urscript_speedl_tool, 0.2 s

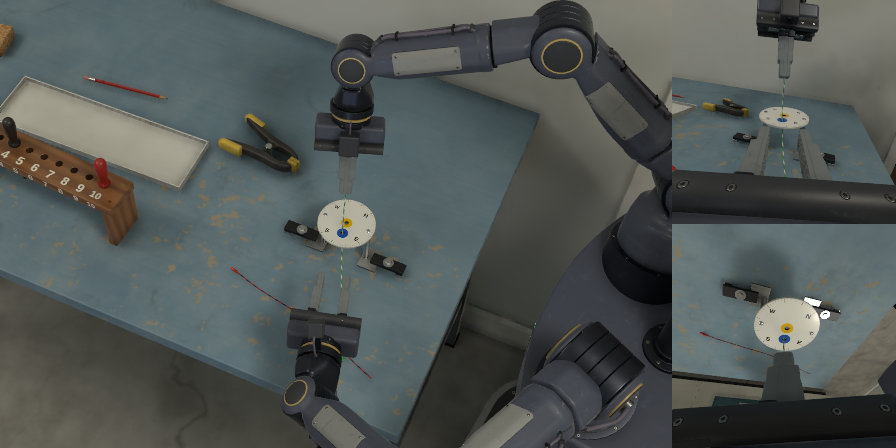R 70 1417 1077, -2 93 -38, 100 0 -6, 0. L 51 1468 917, 15 5 99, 99 0 -15, 30. Camera 1584, 3 82 58, 100 -4 0

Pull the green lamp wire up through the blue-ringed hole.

speedl(in_tool([0.089, -0.001, -0.008, 0.00, 0.00, 0.00]), a=5) # right
rq_move(255) # right
speedl(in_tool([0.006, -0.004, -0.006, 0.00, 0.00, 0.00]), a=5) # left
rq_move(185) # left
